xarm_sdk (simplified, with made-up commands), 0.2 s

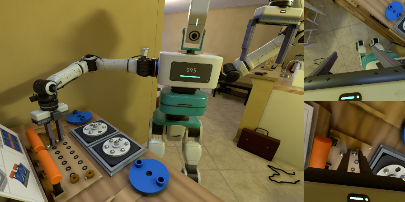R 326 -616 824, 0 -1 -100, -90 43 0, 28. L 294 220 1249, 0 0 -100, 0 -100 0, 128. Base. Camera 866 -182 1272, -93 0 -37, -3 100 7
right.set_servo_cartesian([326.2, -616.3, 824.3, 180.0, -0.4, -115.2])
right.set_gripper_position(188)
left.set_servo_cartesian([293.9, 220.2, 1248.9, 179.9, 0.0, 0.1])
left.set_gripper_position(850)
base.move(0.0, 0.0, 0.0)

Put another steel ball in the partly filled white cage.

right.set_servo_cartesian([326.2, -616.2, 824.3, 180.0, -0.3, -115.2])
right.set_gripper_position(89)
base.move(-0.3, 0.0, 0.0)
